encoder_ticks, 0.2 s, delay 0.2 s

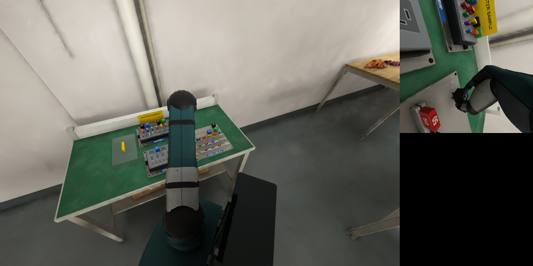R joints 65 53 99 -19 -45, 315 -585 840, -27 -44 -86, 86 -51 0, 14, tips 16 26 124, 15 65 125, 7 44 66. Torso joints 665. Base. Head -68 46. Camera -30 98 1618, 26 -64 -72, -93 -38 0
2791,2651,3178,1830,1534,14,16,26,124,15,65,125,7,44,66,665,0,0,2048,1276,2572

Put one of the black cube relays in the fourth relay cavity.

2782,2668,3230,1672,1385,0,15,28,124,15,63,125,7,44,67,665,0,0,2048,1277,2572
